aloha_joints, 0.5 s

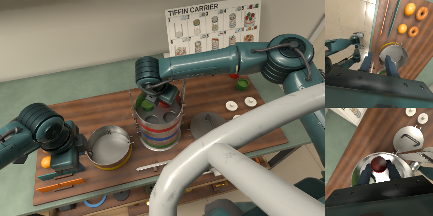R joints 100 9 -104 82 -96 91 124, 517 -44 179, 21 -28 -94, -78 -62 1, 44. L joints 123 56 -124 118 103 -76 -42, 397 247 195, 0 -1 -100, 99 -12 0, 36. Torso joints 452. Base. Camera 129 99 748, 52 -18 -83, -35 -94 -2
[2.140, 0.982, -2.166, 2.062, 1.798, -1.329, -0.733, 0.33, 1.742, 0.155, -1.812, 1.426, -1.669, 1.591, 2.157, 0.40, 0.452, 0.000, 0.000, 0.000]

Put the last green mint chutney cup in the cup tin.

[2.141, 0.983, -2.166, 2.062, 1.798, -1.329, -0.733, 0.33, 1.754, 0.155, -1.803, 1.422, -1.655, 1.605, 2.147, 0.53, 0.452, 0.000, 0.000, 0.000]
